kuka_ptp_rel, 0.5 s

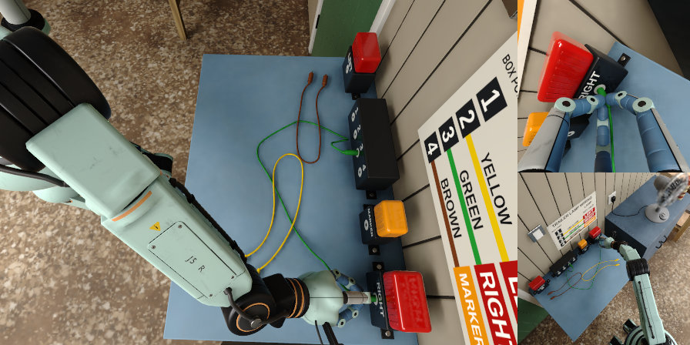R joints 36 63 70 -71 -36 -131, 686 -369 49, 85 2 -52, -52 -3 -85, 3, tips 0 -6 143, 9 6 144, -11 4 145. Torso joints 285. Base. Camera 492 -363 628, -1 39 -92, 100 4 0

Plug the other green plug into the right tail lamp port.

PTP_REL {A1 -0.29, A2 0.63, A3 -1.23, A4 -0.56, A5 0.42, A6 0.91}
GRIP(0.0)
